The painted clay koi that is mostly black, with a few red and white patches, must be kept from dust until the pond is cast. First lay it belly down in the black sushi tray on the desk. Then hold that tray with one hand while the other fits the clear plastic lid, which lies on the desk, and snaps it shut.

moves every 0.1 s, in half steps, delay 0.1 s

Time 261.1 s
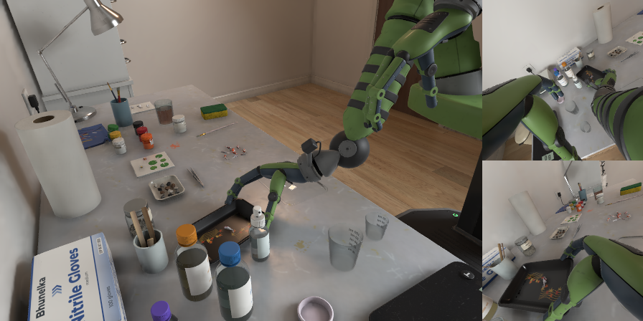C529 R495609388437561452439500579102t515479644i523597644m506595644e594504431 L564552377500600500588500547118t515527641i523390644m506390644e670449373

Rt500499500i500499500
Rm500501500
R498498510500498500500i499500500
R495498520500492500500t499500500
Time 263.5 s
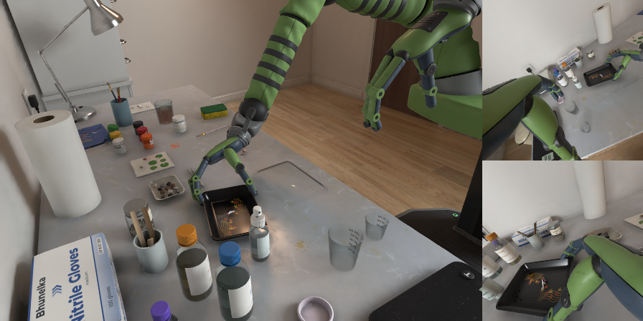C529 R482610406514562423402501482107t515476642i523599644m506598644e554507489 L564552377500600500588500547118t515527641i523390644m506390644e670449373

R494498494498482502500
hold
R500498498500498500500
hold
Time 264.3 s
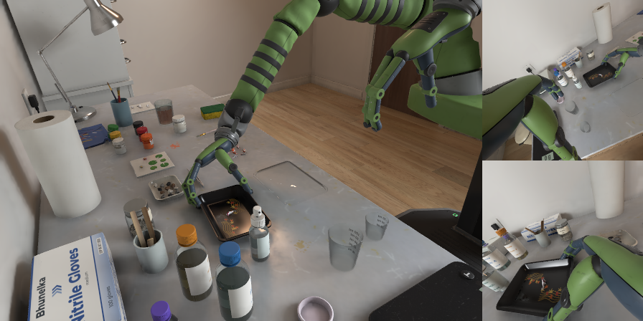C529 R481610405524562425405500470108t515476642i523599644m506598644e552513490 L564552377500600500588500547118t515527641i523390644m506390644e670449373

R502496498
hold
hold
R506498500i500499500 L492506512
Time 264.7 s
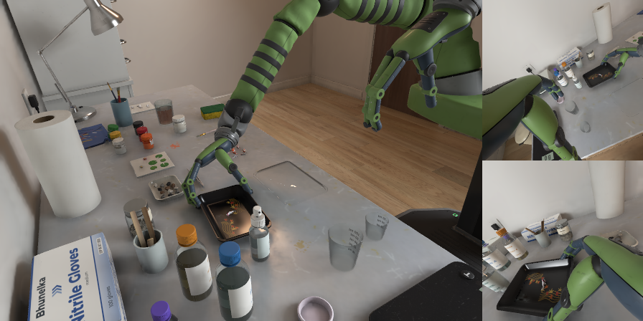C529 R481610405524562425405500470108t515476642i523599644m506598644e552513489 L564552377500600500588500547118t515527641i523390644m506390644e670449373

R508498502t500501500i500499500 L479514527
R508498502t500499500i500501500m500501500 L458528550
R506498504t500498500i500502500m500502500 L442536564
R506498502t500498499i500503500m500503500 L431544577
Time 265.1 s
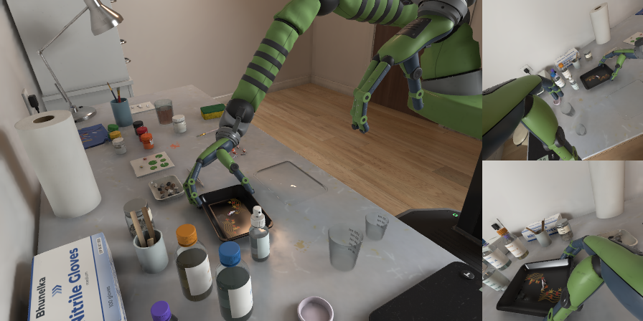C529 R481610405524562425405500470110t515474641i524600644m506598644e552512490 L559555383500600500588500547118t515527641i523390644m506390644e666450375

R506498502t500498499i500503500m500504500 L427546581
Rt500494497i500509500m500511500 L427548583
R502496502t500490495i500514497m500516497 L427550583
R500490510t500486492i500517493m500518493 L427554583
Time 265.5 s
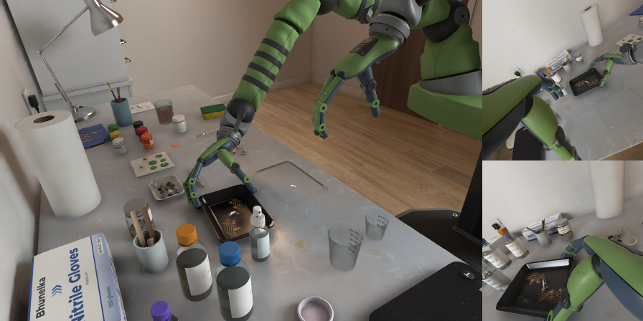C529 R482610405524562425405500470118t515470639i524608644m506608644e552512490 L546563397501600500588499547118t515527641i523390644m506390644e650456383

R495480522i500514492m500514492 L429558579
R490464540 L433566575
R486452555 L439574570
R482444563 L446586562
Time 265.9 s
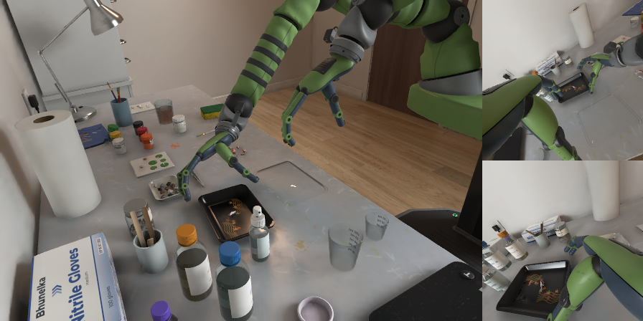C529 R481606410524561425405500470118t515457632i524624635m506624635e553510492 L534575411501600500588499547118t515527641i523390644m506390644e635466392

R484446563t500501501 L452594554e430576545
R488456551 L460600544
R491466536 L467598535
R497482520 L477580527
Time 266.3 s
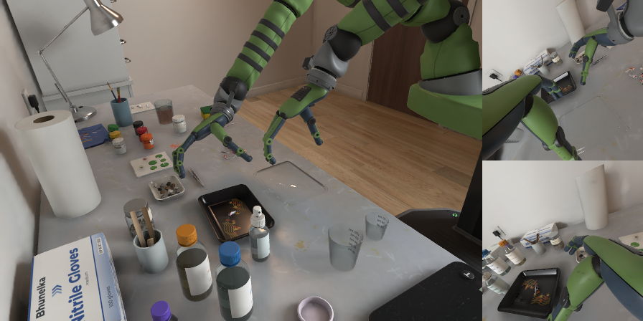C529 R478598420524561425405500470118t515458633i524625635m506625635e554503497 L525591421501600500588499547118t515527641i523390644m506390644e622478401

L485556519
L492528510
L498510504
R502496498
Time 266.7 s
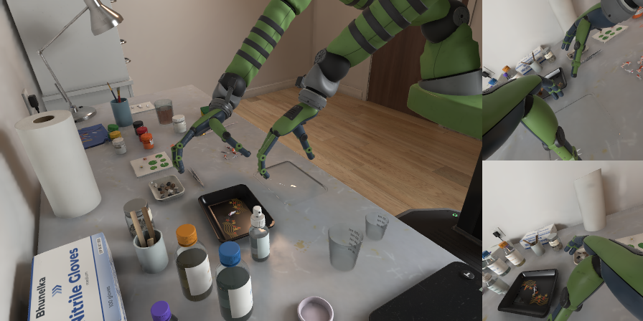C529 R477596422524562425405500470118t515458633i524625635m506625635e555501499 L522601424501600500588500547118t515527641i523390644m506390644e617487406

hold
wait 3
L504496498
hold
L504496498
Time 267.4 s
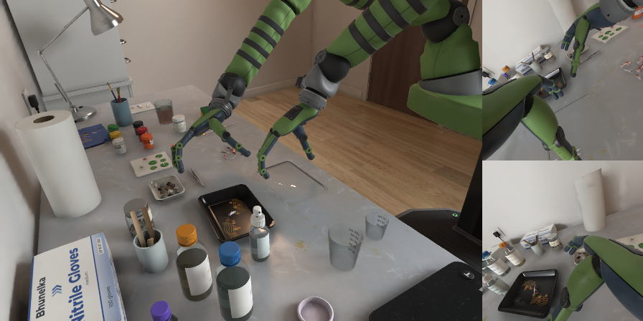C529 R477596422524561425405500470118t515458633i524625635m506625635e555502498 L522601424500600500588500547118t515527641i523390644m506390644e616487406

hold
hold
Rt500501500i499499500m500499500 L502518500
Rt500504502i499496501m500498500 L502536500
Rt500502501i500499500m500499500 L502552500
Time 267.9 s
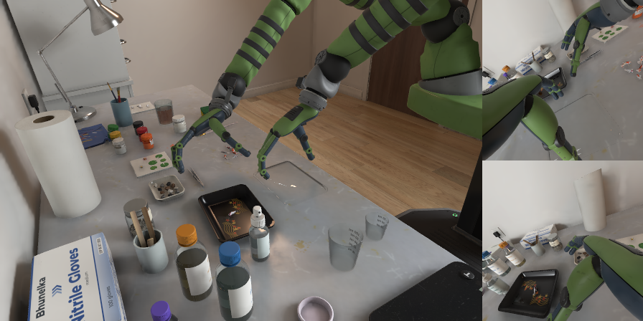C529 R477596422524561425405500470118t515459633i523624635m506624635e555502498 L522603424500600500588500547118t515527641i523390644m506390644e616487406

Rt500503502i500498501m500499501 L502548500500500502500
Rt500505503i500496502m500498501 L504532500
Rt500506504i500495502m500497501 L502514498
Rt500505503i500496502m500497501
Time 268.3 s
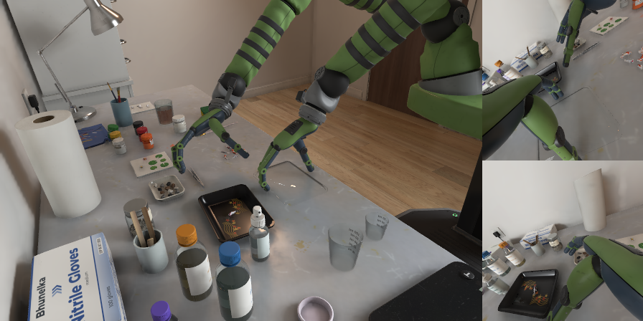C529 R477596422524561425405500470118t515463636i523621636m506623636e555502498 L522610424500600500588500547118t515527641i523390644m506390644e614492409

Rt500495497i500503499m500501500
Rt500496497i500502501m500499502
Rt500495497i500503500m500501501
Ri500501500 Lt500498501i500503500m500503500
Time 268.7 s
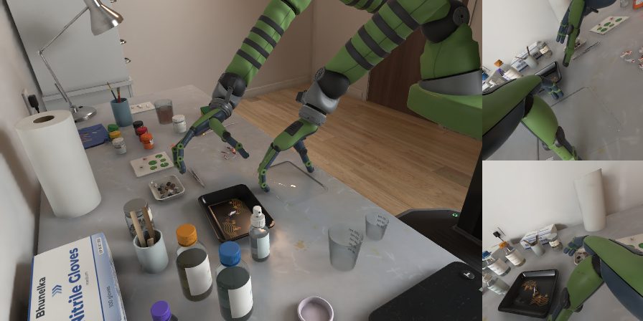C529 R477596422524561425405500470118t515464636i523620637m506621637e555502498 L522611424500600500588500547118t515527641i523390644m506390644e614492409

Lt500493502i500508500m500508500
Lt500494502i500501500m500501500
Lt500494502i500505500m500503500
Lt500496500i500505500m500505500
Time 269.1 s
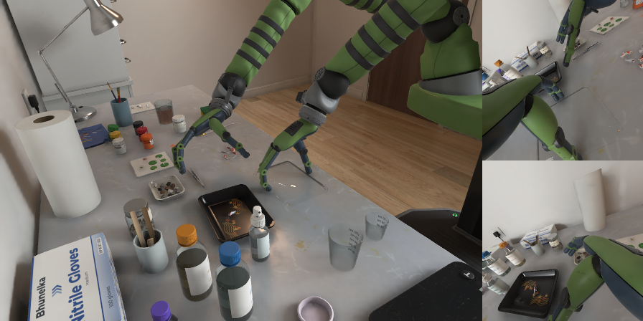C529 R477596422524561425405500470118t515462635i523621637m506621638e555502498 L522611424500600500588500547112t515522643i523395644m506395644e614492409

Li500505500m500505500
Lt500501500i500501500m501500500
Lt500497501i500503500m500499500
Lt500491502i500507500m500503500
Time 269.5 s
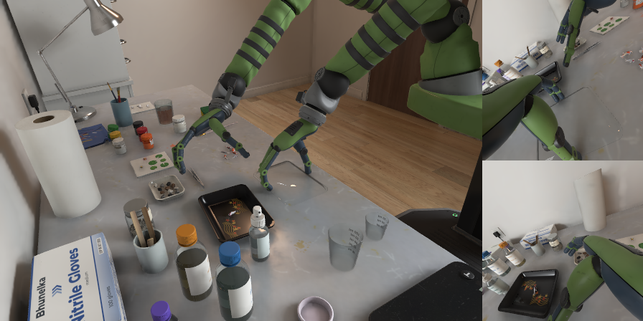C529 R477596422524561425405500470118t515462635i523621637m506621638e555502498 L522611424500600500588500547106t515520643i523399644m507398644e614492409

Lt500488502i500508501m500505500
Lt500490502m500504500
Li499508501m500504500
hold
hold
L504498500
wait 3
L502496500
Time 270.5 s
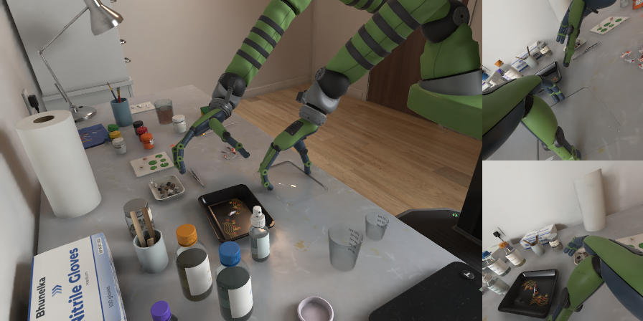C529 R477596422524561425405500470118t515462635i523621637m506621638e555502498 L522611424500600500588500547102t515517643i523400644m506400644e614492409

L502482500
L502464496
L497446474
L492440448500502500500
L483454417500506500500
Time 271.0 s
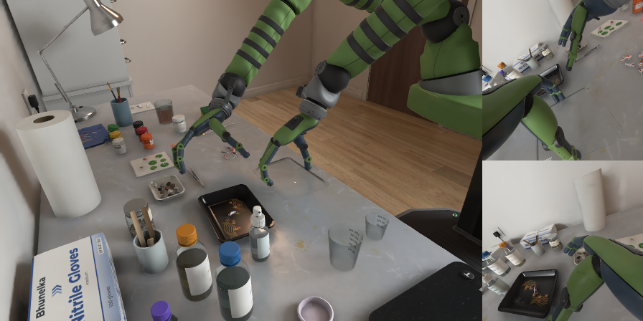C529 R477596422524561425405500470118t515462635i523621637m506621638e555502498 L522607424500600500588500547102t515517643i523401644m506400644e615489407

L472474401500508500500e501506420
L454492398500508500500t501489502
L432496407502508500500
L413498425
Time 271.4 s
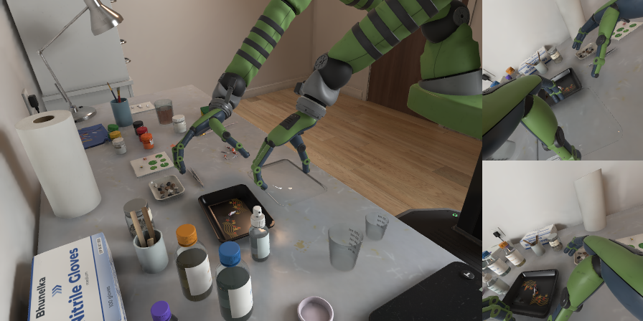C529 R477596422524561425405500470118t515462635i523621637m506621638e555502498 L518600410500600500590500544102t515517643i523401644m506400644e616488395

L400500440500506500500
L396500452
R504500498 L404504458500504502500
R506506490502498500500 L427510467
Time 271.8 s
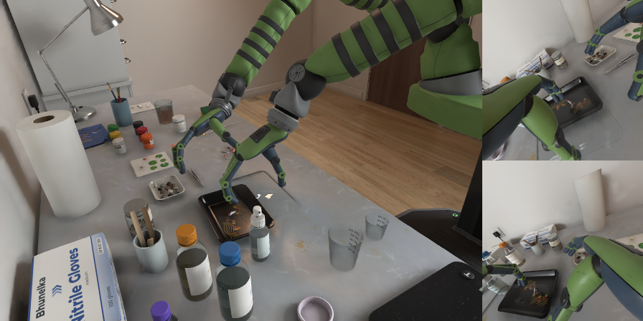C529 R477596422524562425405500470118t515462635i523621637m506621638e555501499 L500600396501600500592499540102t515517643i523401644m506400644e610504387

R509516480504496502500 L451514476
R515530461506490504500 L476510489
R518542449508488504500
R522548441508488504500
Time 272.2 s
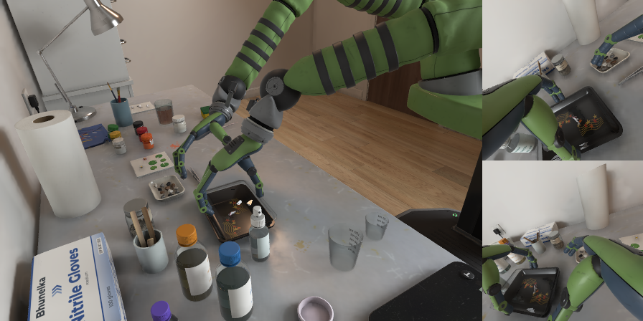C529 R478598420525563426405500468118t515462635i523621637m506621638e554503496 L489602391501600501592499539102t515517643i523401644m506400644e605520388

R520548445508490504500 L502498500
R518538455
R515528467
R509514482
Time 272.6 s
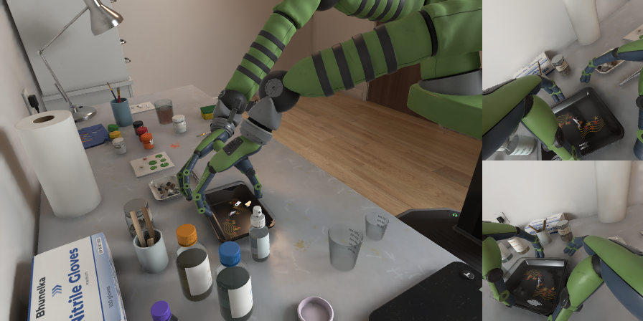C529 R481608410529567432408500461118t515462635i523621637m506621638e553510489 L488603391500600500592500539102t515517643i523401644m506400644e605521388

hold
hold
hold
Rt500502501i500497502m500497502 L502502502
Rt500508504i500491505m500491505 L500508504498500500500
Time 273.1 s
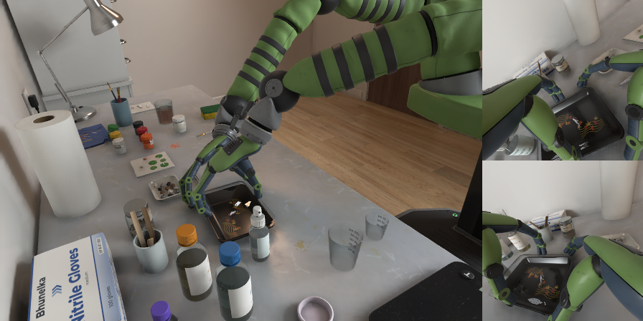C529 R482610407529567432408500461118t515462635i523621637m506621638e553511488 L488603391500600500592500539102t515517643i523401644m506400644e605521388

R500496500t500511506i500488506m500487506
Ri500488504m500488504 L502504502
R498496498i500490501m500490501
Rt500503501i500496500m500495500
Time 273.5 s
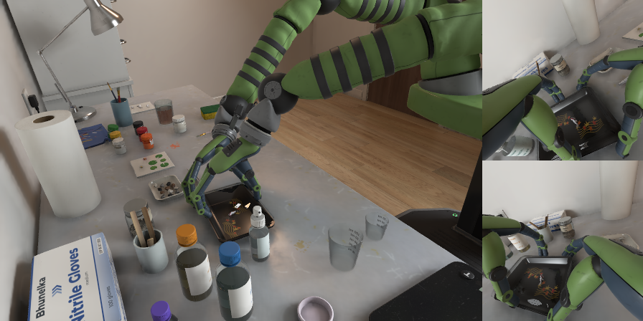C529 R482610408529567431408500461118t515472641i523609644m506608644e553512488 L488604392500600499592500539102t515517643i523401644m506400644e604522390

R500496498t500499500m500501500
R500496498t500504501i500498501m500501500
Rt500508503i500494501m500498500
Rt500512504i500493501m500496500
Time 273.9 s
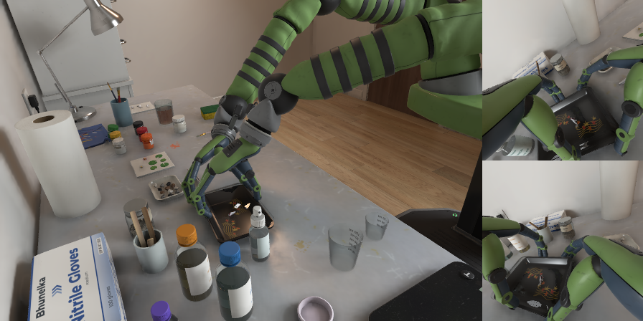C529 R481610407529567432408500461118t515472640i523605644m506605644e553512488 L488604392500600499592500539102t515517643i523400644m506400644e604522390

R502498500500500500500t500509503i500494501m500498500
Ri500493501m500499500
hold
R502496498t500509503i499489500m500495500
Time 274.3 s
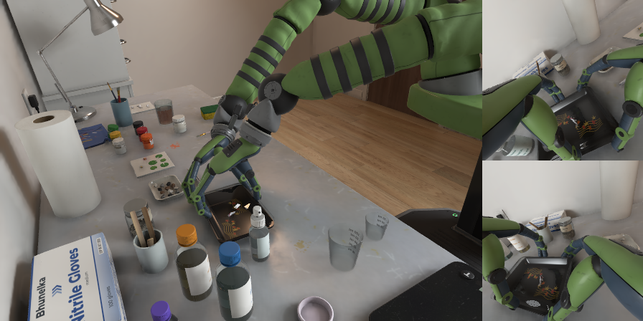C529 R481610407529567432408500461112t515476642i523604644m506602644e553512487 L488604392500600499592500539102t516517643i523400644m506399644e604522390

Rt500507503i499490500m500496500
Rt500506502i500492500m500498500
R502498500500500500500t501506502i500494501m500501500
Rt501505502i500495501
Rt500503501
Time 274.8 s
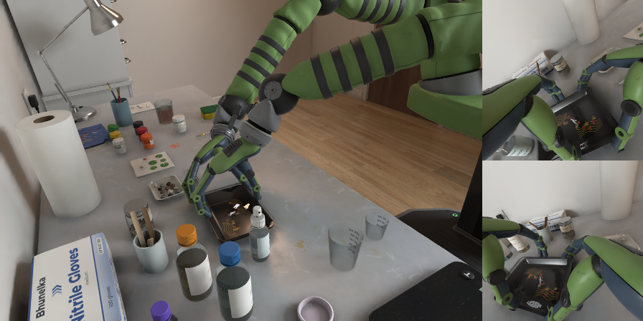C529 R481610407529567432408500461111t515475642i523603643m506600644e553512487 L488604392500600499592501539102t516517643i523400644m506399644e605522390

Ri500496500
Rt500507503i500494501m500499500
Rt500510504i500491501m500497500
Rt500508503i500493501m500498500
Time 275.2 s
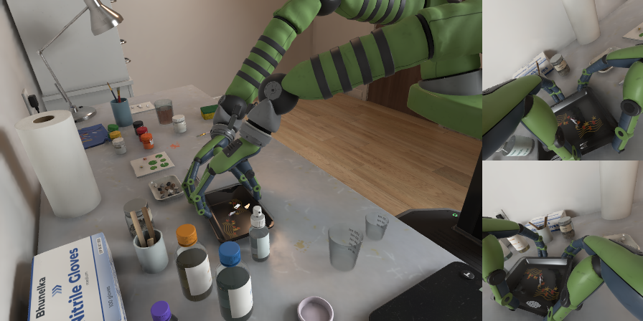C529 R481610407529567432408501461112t515474642i523603644m506600644e553512487 L488604392500600499592500539102t516517643i523400644m506399644e604522390

Rt500512504i500491501m500498500 L504498502
Ri500490501
hold
Ri500489501m500497500
hold
Rt499511504 L506500500502502498500
Rm500498500 L504502498
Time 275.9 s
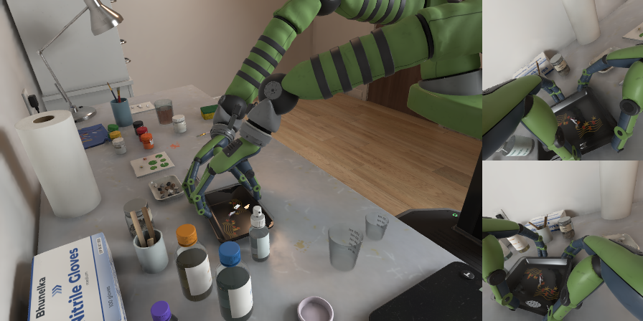C529 R481610407529567432408501461110t516476642i523603644m506599644e553512487 L488604392500600499592501539102t516516643i523400644m506399644e605522390

L504504498
Rt499509503i500490501m500499500 L504504498
Rt499510504 L506506500
Ri500489501
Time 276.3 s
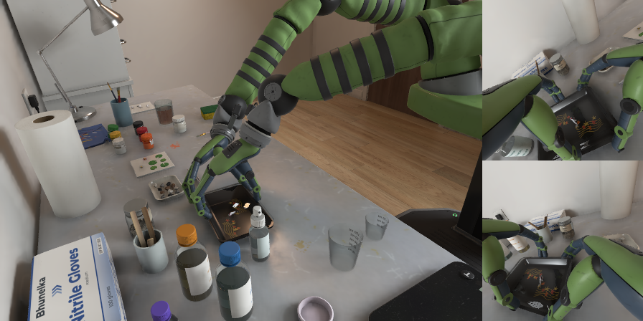C529 R481610407529567432408501461110t515475642i523603644m506598644e553512487 L488605392500600500592500539102t516517643i523400644m506399644e604523390

L506506500
Rt499507502i500491500
Rt499505502i500493501m500501500
Rt499504501i501494500
Rt499504501i501495500
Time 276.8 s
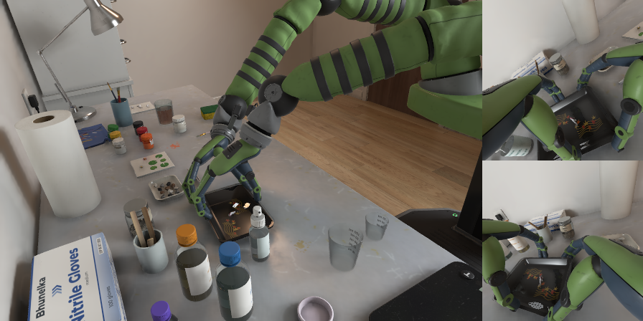C529 R481610407529567432408501461111t515475642i522603644m506599644e553512487 L488605392500600500592500539102t516517643i523400644m506399644e604523389

Rt499507502i501493500 Lt499490502i501508500m500503500
Rt499508503i500491501m500499500 L504498500500500500500
hold
Ri501492501
hold
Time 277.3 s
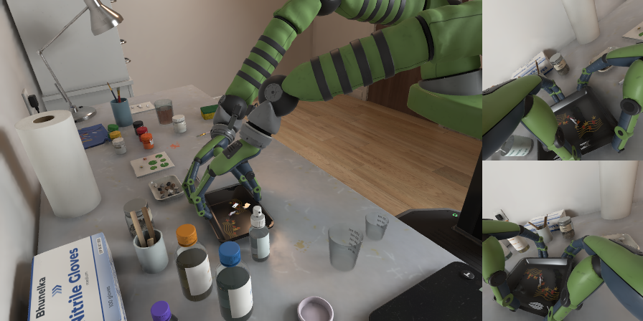C529 R481610407529567432408501462111t515475642i523603643m506599644e553512487 L488605392500600500592500539102t515517643i523400644m506399644e604522389

L504498500
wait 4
Rt500511504i500490501m500498500 L504500500t500495501i500504500m500502500
L504502500t500499500i500500501m500500501
L504504500502502498500t500501500i500499500m500499500
Rt500509503i500491501m500499500 Lt500502500i500499500m500498500
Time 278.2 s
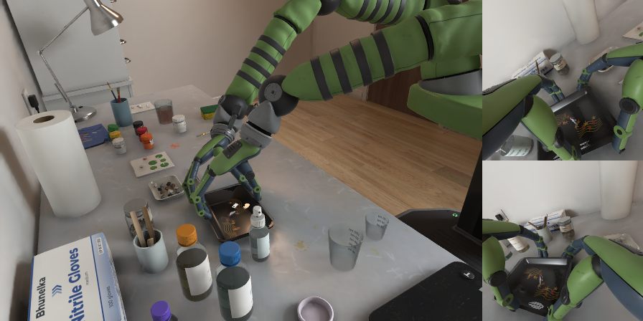C529 R481610407529567432408501461111t515474642i523603643m506598644e553512487 L488605392500600500592500539103t515517643i523399644m506399644e604523390

Rt499508503 Lt500502501i500498500m500498500
Lt500502500i500498500m500497500
Rt500511504i500490501 Lt500507498i500491500m500492500
Rt500510503 Li500490500m500492500
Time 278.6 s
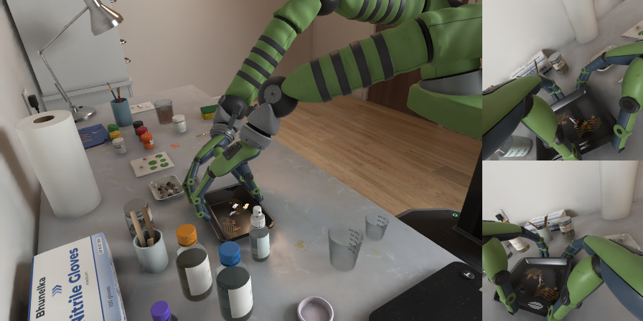C529 R481610407529567432408501461111t515474642i523603644m506598644e553512487 L488606392501600500592499538110t515521643i523396644m506396644e604524389

Rt500508503i500491501 L504498498i500494500m500496500
Rt500505502i499493501 Lt500502499i500501500
Rt500504502i499494501m500501500 Li500502500
Rt500507503i499492501m499500500
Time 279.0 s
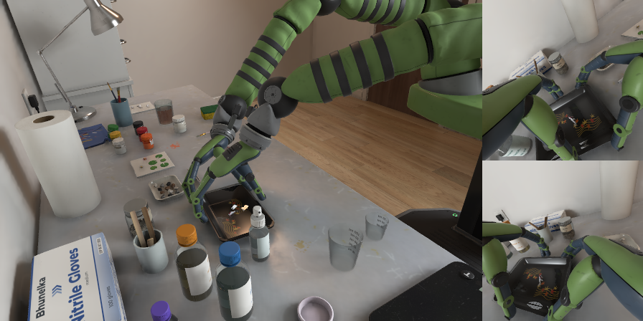C529 R481610407529567432408501461111t515474642i524603644m506598644e553512487 L488606392501600501592499538118t515527641i523388644m506389644e604524389

hold
Rt500509503i499491501m500498500
hold
Rt500506502i500492501m500499500
Rt500504502i500494501m500501500
Rt500507503i499491501m500499500 L504496500
Rt500511504i499490501m500498500
hold
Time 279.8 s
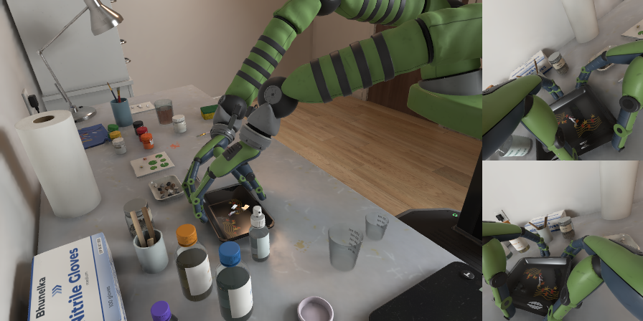C529 R481610407529567432408501461111t515474642i523603644m506599644e553512487 L488606392501600501592499538118t515527641i523389644m506389644e604524389

Rt500510504 L504488500
L502470500
L506442500
Rt499508503i499491501m500499500 L512414498
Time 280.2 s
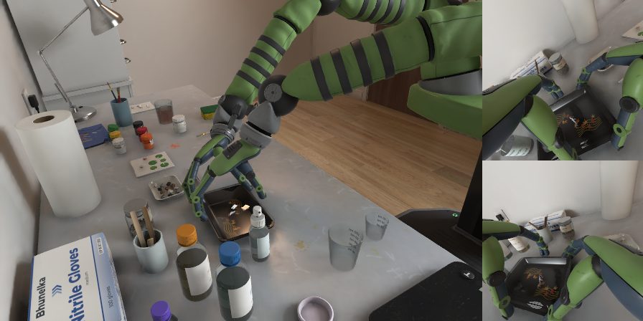C529 R481610407529567432408501461110t516475642i523603644m506599644e553512487 L488605392501600501592499538118t515527641i523389644m506389644e605522389

Rt499507502 L534402491
Rt499506502i500492500 L561406484
Rt499505502i500493501m501500500 L591426478
Rt499504501i500495500m500501500 L611446476
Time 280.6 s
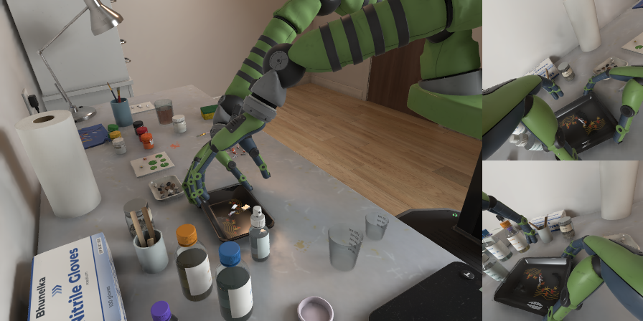C529 R481610407529567432408501461110t516476642i523602644m506598644e553512487 L492589391500600500592500538118t515527641i523389644m506389644e609508385

R504496500500504502500t500508503i499493501m500499500 L621462473e576380457
R508496502500510502500t500509503i499492501 L623468473e579394463
R512496504500520502500t500506502i499493501m500499500 L621470473e577406469
R518498505498530500500t500504502i499494501m500501500 L613472476e575416477
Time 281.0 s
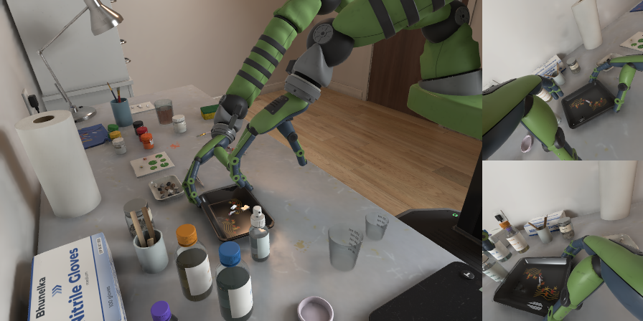C529 R481609407527567431407500463110t515475642i523602644m506599644e553511488 L512581386500600500592500538118t515527641i523389644m506389644e622484378

R522498507500536500500t500503501i500495500 L599476478e565434481
R526500507500538498500t500505502 L573482483
R528500503502538500500t500510504i499493501m500499500 L552486488
R526500501500540500500t500508503 L530492493
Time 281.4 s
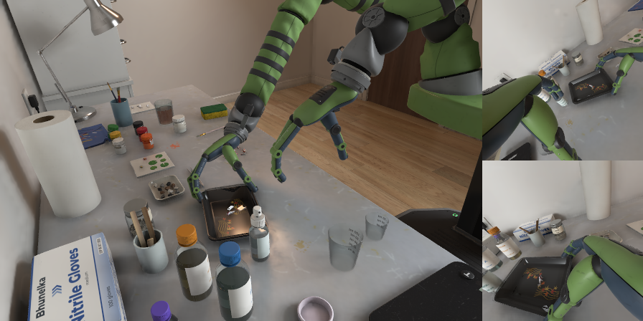C529 R484609408514567427402500482112t515474641i524603643m506600644e555504491 L530577382500600500592500538118t515527641i523389644m506389644e635471375

R526498497500544500500t500508503i499491501m500498500e546458402
R526498493500546500500t500509503i499489501m500497500
R528498487502546502500
R525498483502546502500t500510503
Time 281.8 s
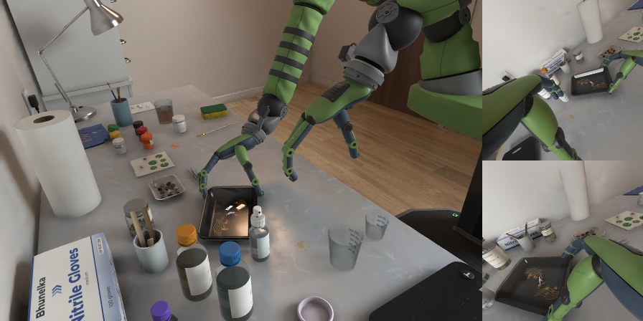C529 R487609408496566425400501507110t515476642i523603644m506599644e562496477 L533576381501600501592499538118t515527641i523389644m506389644e637468374

R525498481500544502500t500509503
R521498483500536502500
R518500487500528502500t500509503
R510498492t500510503
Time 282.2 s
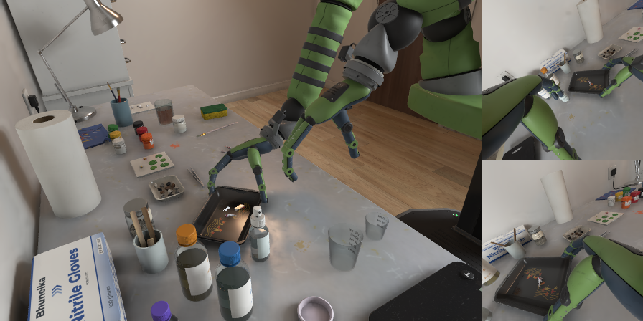C529 R490609406478567429405501530109t515476642i523602644m506598644e573493459 L533576381501600501592499538118t515527641i523389644m506389644e637469374

R504500496500508500500
hold
hold
hold
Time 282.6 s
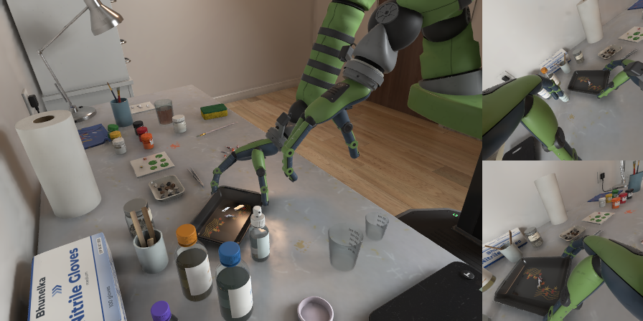C529 R491609405471567431408501539108t515477642i523602644m506598644e576493454 L533576381501600501592499538118t515527641i523389644m506389644e637469374

R502498498
hold
L500498502
hold
